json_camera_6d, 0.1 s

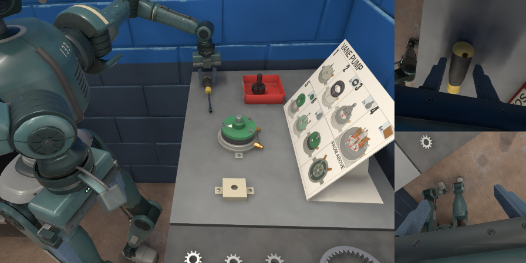R -158 148 438, 6 75 66, -37 63 -69, 110. L 44 -220 1166, 6 76 65, 100 -7 -2, 46. Base. Camera 636, -6 -75 -66
{"right": {"position": [-0.158, 0.148, 0.438], "rotation": [0.928, 0.203, -0.312, -0.368, 0.627, -0.686], "gripper": 0.110}, "left": {"position": [0.044, -0.220, 1.166], "rotation": [-0.030, -0.651, 0.759, 0.998, -0.067, -0.018], "gripper": 0.046}, "base": [0.000, 0.000, 0.000]}

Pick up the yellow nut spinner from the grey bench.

{"right": {"position": [-0.158, 0.148, 0.438], "rotation": [0.928, 0.203, -0.312, -0.368, 0.627, -0.686], "gripper": 0.110}, "left": {"position": [0.043, -0.215, 1.170], "rotation": [-0.030, -0.651, 0.759, 0.998, -0.068, -0.019], "gripper": 0.046}, "base": [0.000, 0.000, 0.000]}
